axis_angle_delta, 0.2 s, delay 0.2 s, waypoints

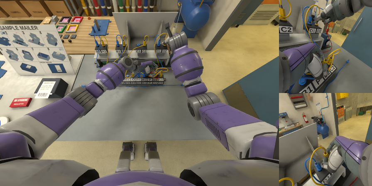R 689 -164 172, 60 43 -68, 59 -81 1, 2, tips 18 34 106, 18 59 107, 7 45 62, -11 44 55. L 510 -112 64, -36 -69 -63, -89 46 1, 1, tips 16 -36 106, 19 -59 109, 6 -45 63, -10 -43 55. Base. Head 0 63. Camera 118 0 559, 45 0 -89, 0 -100 0

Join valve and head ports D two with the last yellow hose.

right position: 0.1 0.0 0.0; rotation: -0.15 0.79 -0.60 0.8; gripper: 0.0; thumb: 0.1 1.0 -0.5; index: 0.2 -1.0 -0.5; middle: 0.0 0.0 0.0; ring: 0.0 0.0 0.0
left position: 0.0 -0.1 -0.4; rotation: 0.78 -0.61 -0.16 0.1; gripper: 0.1; thumb: 0.2 -0.6 -0.3; index: 0.1 0.7 -0.4; middle: 0.0 0.0 0.0; ring: 0.0 0.1 0.1
base: 0.0 0.0 0.0
head: 0.1 -0.2
